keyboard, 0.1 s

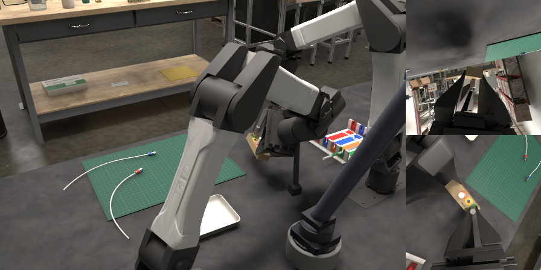R 139 490 872, -43 85 -31, -90 -36 24, 11. L 149 524 803, -40 55 73, -91 -36 -22, 31. Camera 581, 0 51 86, 100 1 0

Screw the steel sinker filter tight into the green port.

R> d1 s1 k4 e10 x3 L> d1 x10
